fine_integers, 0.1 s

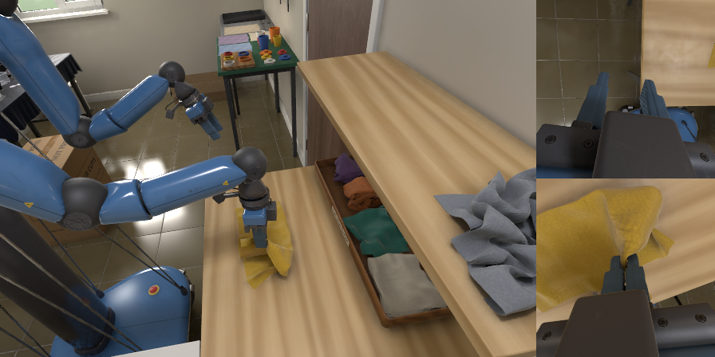R 589 -136 78, 0 -12 -99, -20 -97 11, 7. L 494 277 165, 41 -6 -91, -16 -99 0, 40. Base. Camera 590 -597 668, 5 76 -65, 99 -13 -8
58905,-13568,7778,30105,-3037,211,722,49365,27650,16493,30287,-2433,6651,4001,0,0,0

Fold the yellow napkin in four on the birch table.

58820,-13154,8043,30018,-3028,222,460,49324,27646,16512,30285,-2434,6653,4001,-10,-2,0
